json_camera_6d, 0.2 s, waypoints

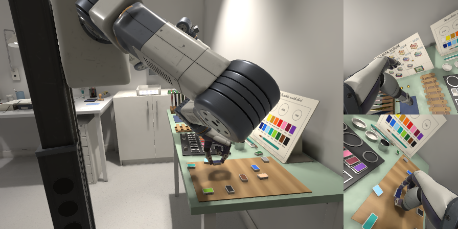R 160 163 710, 3 96 28, 98 -8 16, 14, tips 15 27 124, 15 67 126, 6 43 65, -10 41 58, -21 40 53. L 170 -263 1075, 3 96 28, -94 12 -32, 96, tips 15 12 123, 21 -106 124, 4 -106 125, -13 -107 122, -28 -104 102. Base. Camera 398, -3 -96 -28
{"right": {"position": [0.160, 0.163, 0.710], "rotation": [-0.175, -0.272, 0.946, 0.984, -0.076, 0.160], "gripper": 0.014, "thumb": [0.015, 0.027, 0.124], "index": [0.015, 0.067, 0.126], "middle": [0.006, 0.043, 0.065], "ring": [-0.010, 0.041, 0.058], "little": [-0.021, 0.040, 0.053]}, "left": {"position": [0.170, -0.263, 1.075], "rotation": [0.338, 0.251, -0.907, -0.941, 0.121, -0.317], "gripper": 0.096, "thumb": [0.015, 0.012, 0.123], "index": [0.021, -0.106, 0.124], "middle": [0.004, -0.106, 0.125], "ring": [-0.013, -0.107, 0.122], "little": [-0.028, -0.104, 0.102]}, "base": [0.000, 0.000, 0.000]}

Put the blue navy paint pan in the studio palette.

{"right": {"position": [0.151, 0.143, 0.755], "rotation": [-0.150, -0.273, 0.950, 0.988, -0.069, 0.136], "gripper": 0.000, "thumb": [0.016, 0.034, 0.123], "index": [0.016, 0.060, 0.124], "middle": [0.006, 0.043, 0.064], "ring": [-0.010, 0.042, 0.056], "little": [-0.021, 0.041, 0.052]}, "left": {"position": [0.170, -0.262, 1.076], "rotation": [0.339, 0.250, -0.907, -0.940, 0.121, -0.318], "gripper": 0.096, "thumb": [0.015, 0.012, 0.123], "index": [0.021, -0.106, 0.124], "middle": [0.004, -0.106, 0.125], "ring": [-0.013, -0.107, 0.122], "little": [-0.028, -0.104, 0.102]}, "base": [0.000, 0.000, 0.000]}
